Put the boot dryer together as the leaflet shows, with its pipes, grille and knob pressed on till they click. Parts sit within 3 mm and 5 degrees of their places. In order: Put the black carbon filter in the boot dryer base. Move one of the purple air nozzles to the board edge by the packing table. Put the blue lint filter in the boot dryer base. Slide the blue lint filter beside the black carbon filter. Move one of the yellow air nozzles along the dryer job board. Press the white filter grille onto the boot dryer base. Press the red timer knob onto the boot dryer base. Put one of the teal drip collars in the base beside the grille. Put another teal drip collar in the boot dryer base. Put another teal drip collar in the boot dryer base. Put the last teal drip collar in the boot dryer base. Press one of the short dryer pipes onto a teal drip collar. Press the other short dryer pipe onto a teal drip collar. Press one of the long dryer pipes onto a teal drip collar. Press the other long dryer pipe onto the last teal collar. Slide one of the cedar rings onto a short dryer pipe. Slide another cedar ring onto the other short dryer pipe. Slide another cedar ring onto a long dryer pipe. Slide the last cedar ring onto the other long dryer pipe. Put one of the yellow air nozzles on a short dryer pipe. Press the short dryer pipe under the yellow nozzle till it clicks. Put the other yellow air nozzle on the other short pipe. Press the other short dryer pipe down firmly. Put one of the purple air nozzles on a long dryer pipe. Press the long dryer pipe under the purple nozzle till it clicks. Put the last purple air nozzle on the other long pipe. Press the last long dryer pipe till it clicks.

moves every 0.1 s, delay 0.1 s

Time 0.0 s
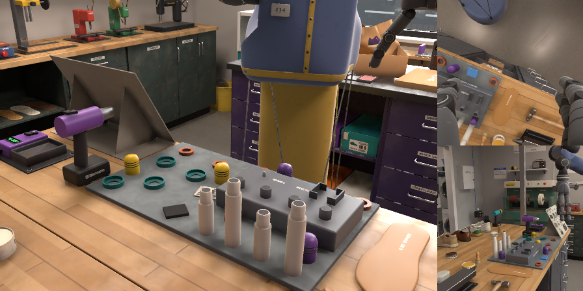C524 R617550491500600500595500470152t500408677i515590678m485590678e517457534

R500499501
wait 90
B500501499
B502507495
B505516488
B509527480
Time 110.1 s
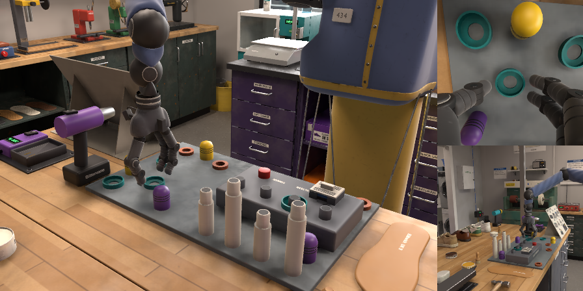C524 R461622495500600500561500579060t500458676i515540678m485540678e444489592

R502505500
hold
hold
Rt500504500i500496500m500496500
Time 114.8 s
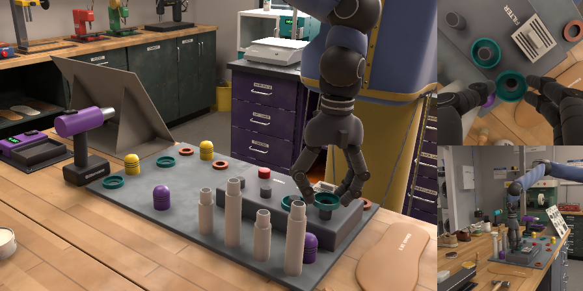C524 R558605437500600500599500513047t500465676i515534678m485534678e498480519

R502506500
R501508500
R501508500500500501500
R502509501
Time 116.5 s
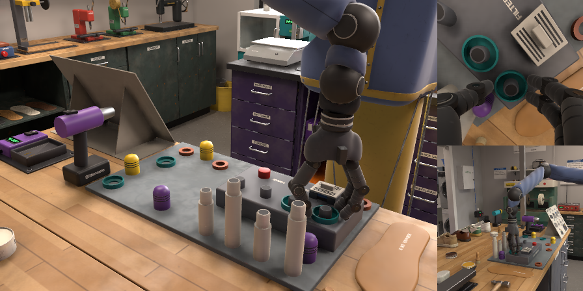C524 R558613437499600500599501513055t500461677i515538678m485538678e499485518

hold
hold
hold
R501492500
R501480501
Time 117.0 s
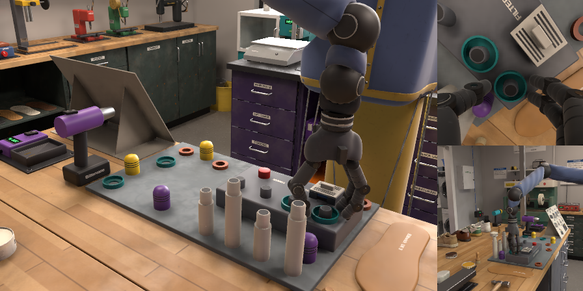C524 R558613437499600501599501513061t500458677i515540678m485541678e499485518

R494469507
R484466517e484477519
R473473526e474479527
R466489534e466492531
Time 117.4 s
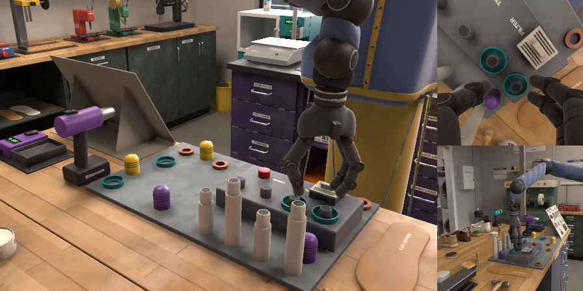C524 R553601442499600500599501513061t500458677i515541678m485541678e495478523

R462502538e463502532
R461506538e463503534
R463506538e466500535
R463506539e467501537
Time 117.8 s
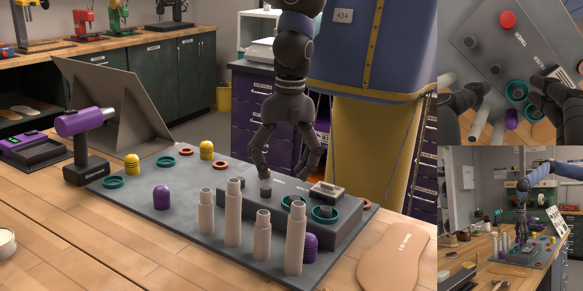C524 R536601458499600500599501513061t500458677i515541678m485541678e479475538

R463505539501500500500e468503538
R463504538e469505539
R462505538e470505541
R462506538e472505542
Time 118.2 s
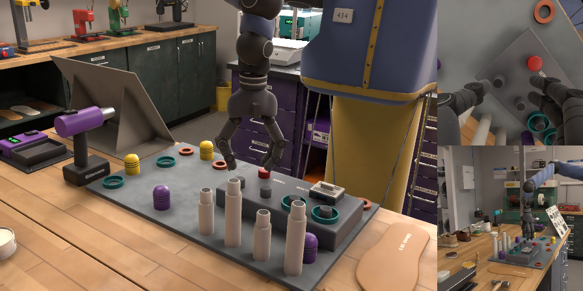C524 R521604473500600500599500513061t500458677i515541678m485541678e465475555

R463505537e475503542
R462505538e476502545
R464505538e477504546
R463506539500500500500e479506547
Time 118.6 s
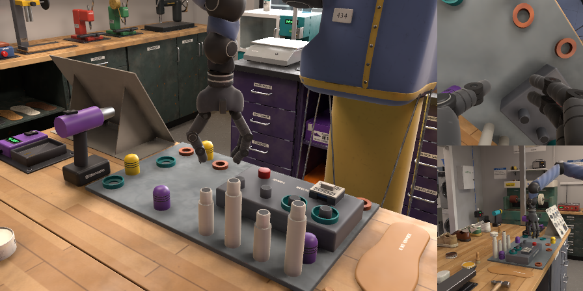C524 R502607491500600500599500513061t500458677i515541678m485541678e454476574

R462506538e481506548
R461505539e483507548
R463505539e485508548
R463505538e487508548
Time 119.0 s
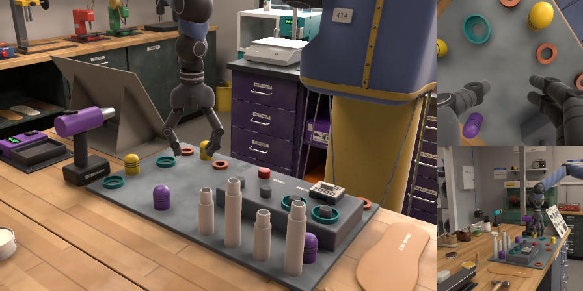C524 R487610506500600499599500513061t500458677i515541678m485541678e446478596

R463506537e489509547
R463508538501501500500e490511547
R471512530e493512534
R483519518e494518518
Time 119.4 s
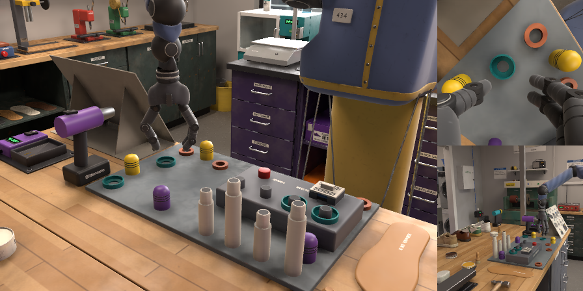C524 R469614524501600500599499512061t500457677i515541678m485541678e441482617

R493517507e495520507
R499508502
hold
hold
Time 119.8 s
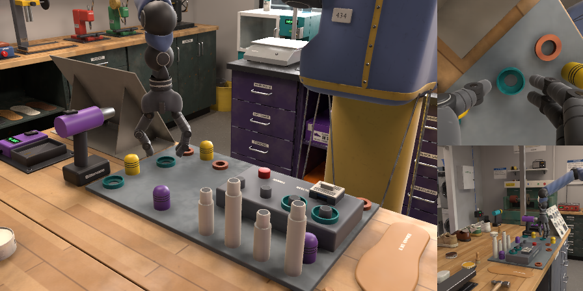C524 R465620527501600500599499512061t500457677i515541678m485541678e439487622

hold
hold
R501507500
R501514500499499500500
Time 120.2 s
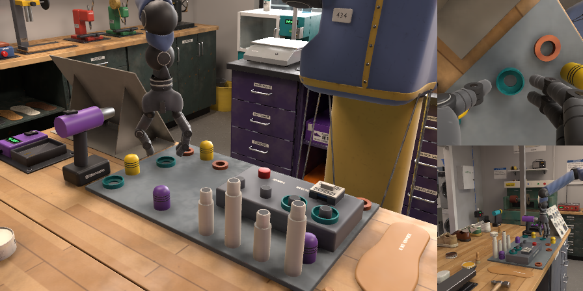C524 R465620528500600500599500512061t500457677i515541678m485541678e439487622

R502515500
R501511500e498515500
R502505500500500501500e498513500
Re499506501
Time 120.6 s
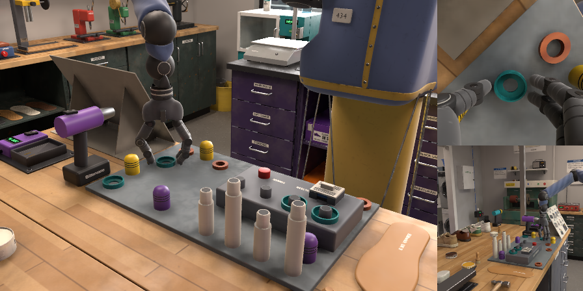C524 R465626527501600500599500513061t500457677i515541678m485541678e438492621

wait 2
Rt500505500i500496500m500496500
Ri500495500m500495500
Rt500506500i500495500m500495500
Rt500506500i500495500m500495500
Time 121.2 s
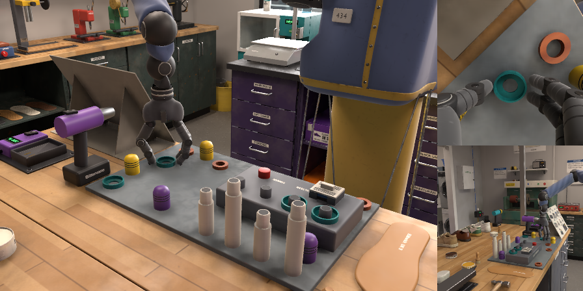C524 R465626527500600499599500513056t500461677i515539678m485538678e438493621

Ri500495500m500495500
Rt500502500i500499500m500499500
R501500501t500505498i500497499m500496499
Rt500508497i500495498m500493498
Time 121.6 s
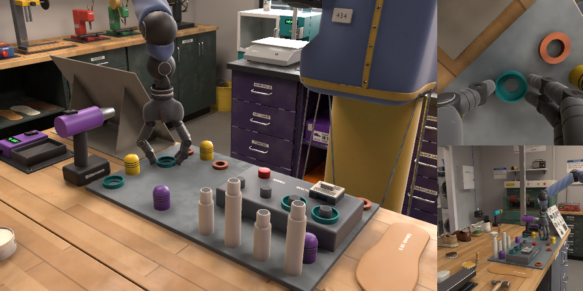C524 R465626527500600499599500513049t500464677i515535678m485536678e438493621

Rt500509497i500494498m500492498
Rt500509498i500494499
Ri500494499m500492499
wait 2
R503486498
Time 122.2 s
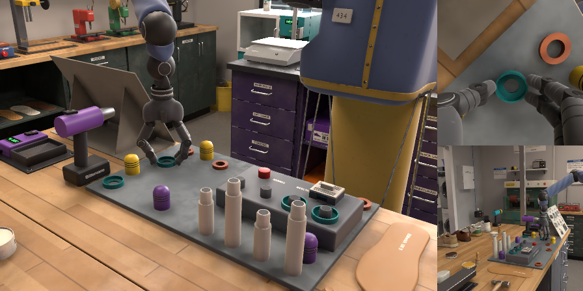C524 R465626528500600499599500513047t500465676i515535678m485535678e438493621

R506473494
R517468482500501500500
R530473469e506485467
R536479460501502500500e509486453
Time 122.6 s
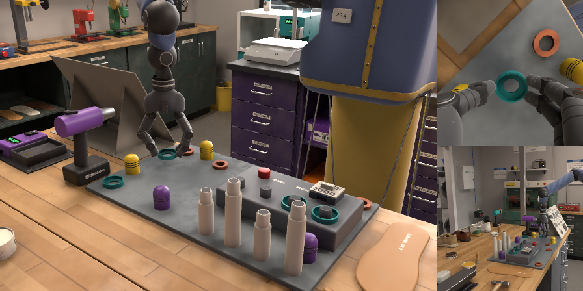C524 R468618524500600499599500512047t500465676i515535678m485535678e439489620

R538484457e511489449
R537486458500502500500e512493452
R538485459500502500500e513494453
R538485459500502500500e515494454
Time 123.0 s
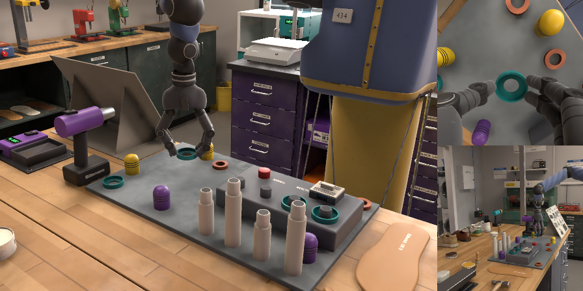C524 R482611509500600500599500510047t500465676i515535678m485535678e444483598

R538486459500502500500e517495454
R538487459e519496455
R537487459499502500500e521496456
R539487458e522497457
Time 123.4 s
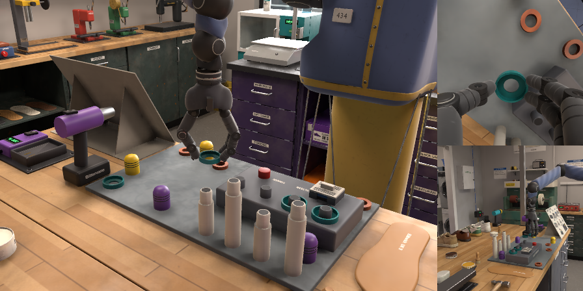C524 R499605488500600500600500507047t500465676i515535678m485535678e452480577

R536490460500502500500e523499458
R526502472
R516513484
R506512495
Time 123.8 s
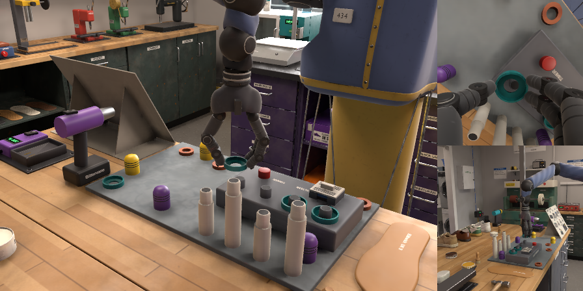C524 R514602472500600501600500504047t500465676i515535678m485535678e461479559

hold
hold
R502499500499500500500
hold
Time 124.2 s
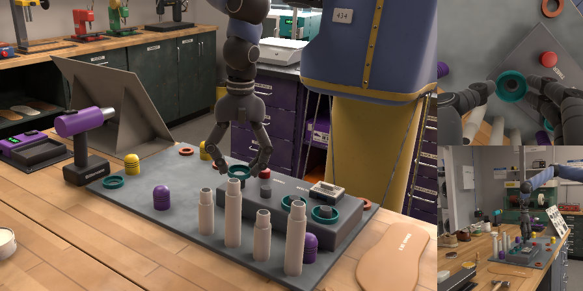C524 R515606471500600500600500504047t500465676i515535678m485535678e462481557

R502500500
R502502500
R502505500499500500500
R501506500
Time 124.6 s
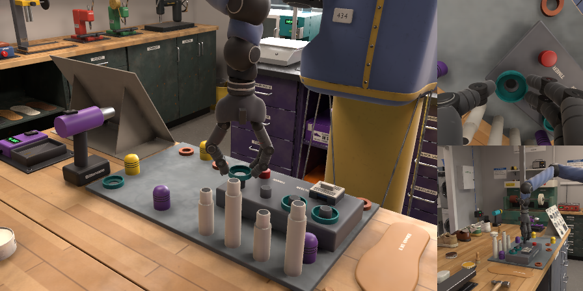C524 R515606470500600500600500504047t500465676i515535678m485535678e462482557

R501507501
R502510501
R502511500
R501509500
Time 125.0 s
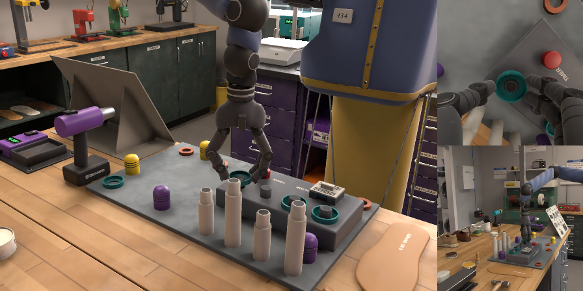C524 R515610471500600499600500504047t500465676i515535678m485535678e461485557

R501506500
hold
hold
hold
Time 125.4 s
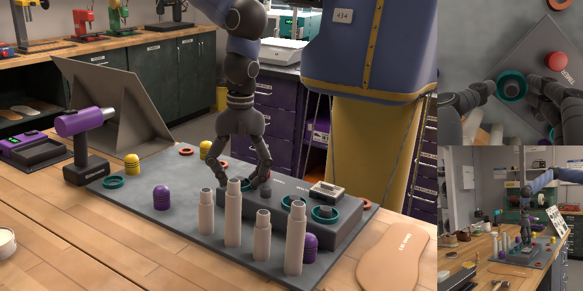C524 R515614470500600499600500504047t500465676i515535678m485535678e461487556

R502499500t500506499i500496500m500494499
Rt500502500i500499500m500498500
Rt500499500i500501500m500501500
Rt500498500i500502500m500502500
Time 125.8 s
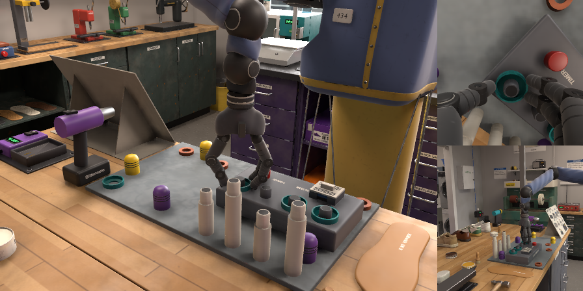C524 R515614470500600499600500504048t500465677i515535678m485535678e461487556

Rt500497500i500504500m500504500
Rt500496500i500505500m500505500
Rt500495500m500505500
Rm500505500
Rm500502500
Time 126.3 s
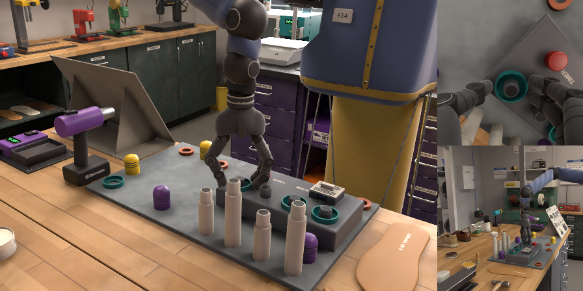C524 R515614470500600499600500504058t500460677i515540678m485540678e461487556

hold
R501497501
R500485501e501491502
R496474502m500499500e500483507
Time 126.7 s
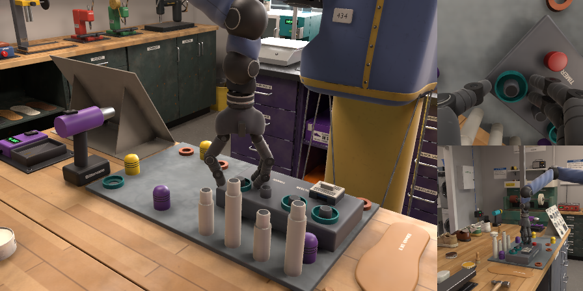C524 R515613471500600499600500504061t500458677i515541678m485542678e461487556

R479474507500501500500
R461483513
R450493516501502500500
R448500517e484501530
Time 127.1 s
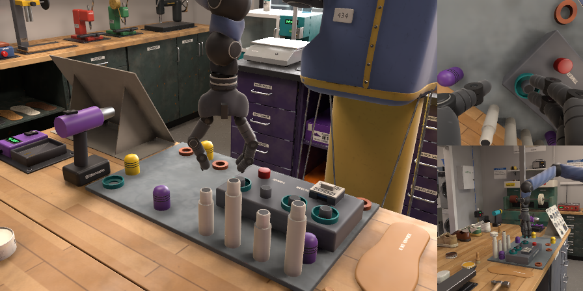C524 R503604474500600499600500503061t500458677i515541678m485541678e457481565

R447502517500502501500e485502530
R449501517500502501500e486502530
R449502518e487504528
R449502518500502501500e488506526
